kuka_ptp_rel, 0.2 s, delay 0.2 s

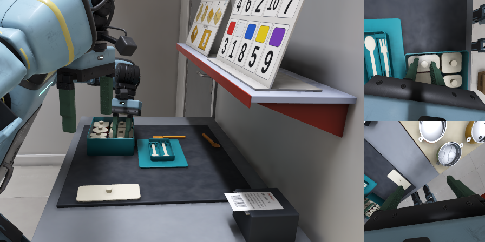R joints 157 73 -86 126 127 -115 89, 311 -332 1140, -1 0 -100, -45 -90 1, 110. L joints 98 56 -68 132 96 -83 -32, 361 159 921, -10 -34 -94, -96 28 0, 30. Torso joints 391. Base. Camera 375 -954 1330, 16 94 -30, 99 -15 5

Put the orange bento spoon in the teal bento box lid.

L: PTP_REL {A1 2.30, A2 -0.40, A3 1.85, A4 -0.92, A5 3.10, A6 -1.99, A7 0.73}
